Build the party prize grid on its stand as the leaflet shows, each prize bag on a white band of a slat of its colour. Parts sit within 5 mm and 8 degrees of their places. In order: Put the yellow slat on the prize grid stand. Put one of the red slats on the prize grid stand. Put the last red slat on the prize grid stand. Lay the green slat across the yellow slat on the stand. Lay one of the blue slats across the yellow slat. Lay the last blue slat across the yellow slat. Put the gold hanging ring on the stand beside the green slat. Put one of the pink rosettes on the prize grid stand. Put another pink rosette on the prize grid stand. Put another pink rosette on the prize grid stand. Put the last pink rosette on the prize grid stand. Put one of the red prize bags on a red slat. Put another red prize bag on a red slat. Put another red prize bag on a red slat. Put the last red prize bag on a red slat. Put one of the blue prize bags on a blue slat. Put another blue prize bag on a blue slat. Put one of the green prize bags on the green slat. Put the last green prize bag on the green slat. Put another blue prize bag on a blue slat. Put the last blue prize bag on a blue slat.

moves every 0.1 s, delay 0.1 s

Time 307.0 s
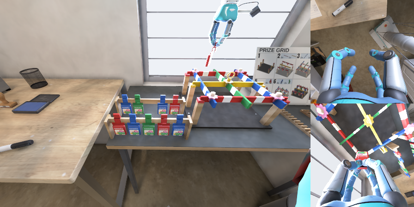C538 R571525385501600503400501495006t500493622i508500623m500512622r488500622e604457321 L402516252500600500582500557048t500531623i531500623m500469623r469500623e368454189 E468538

R552497526500546501500
R550505526500544501500
R541523522501536500500
R531538516501526500500
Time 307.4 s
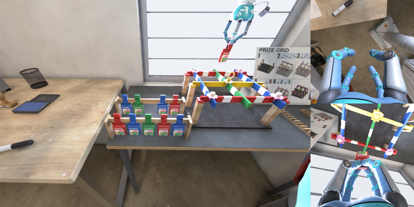C538 R593526396501600503418499558006t500493622i508500623m500512622r488500622e603460323 L402516252500600500582500557048t500531623i531500623m500469623r469500623e368454189 E468538

R518543509501515500500
R508540504501507500500
R502530501
R501519500
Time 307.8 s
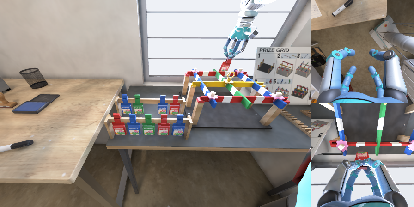C538 R599544400501600503432498573006t500493622i508500623m500512622r488500622e597472327 L402516252500600500582500557048t500531623i531500623m500469623r469500623e368454189 E468538

R500509499r519499488
R500503499
hold
hold
